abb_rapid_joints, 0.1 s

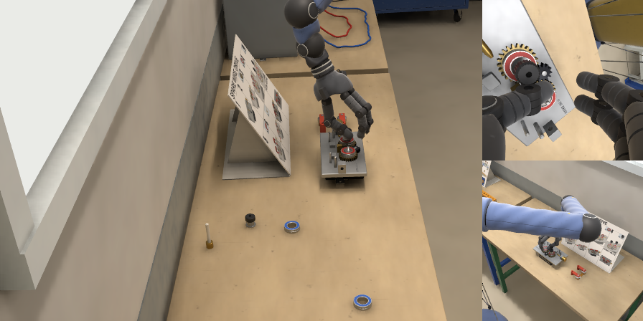R joints 77 58 -102 106 -72 16 -7, 548 -314 122, -39 30 -87, -71 51 49, 25, tips 0 -22 176, 15 25 178, -15 26 178. Torso joints 930. Base. Camera 829 1416 1124, 2 -85 -52, -100 3 -8
MoveAbsJ [76.9,57.5,-102.1,106.4,-72.4,15.7,-6.8], vmax, fine, tool0;
g_MoveTo 25.0;
Set_thumb [0.0,-22.1,175.5];
Set_index [15.2,25.2,177.8];
Set_middle [-15.2,25.6,178.1];
Set_torso [929.6];
Set_base [0.0,0.0,0.0];

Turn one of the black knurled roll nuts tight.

MoveAbsJ [77.2,57.5,-102.1,104.0,-73.1,16.6,-9.1], vmax, fine, tool0;
g_MoveTo 31.5;
Set_thumb [0.0,-29.1,177.5];
Set_index [15.2,25.3,177.7];
Set_middle [-15.2,25.6,178.2];
Set_base [-0.1,-0.1,0.0];
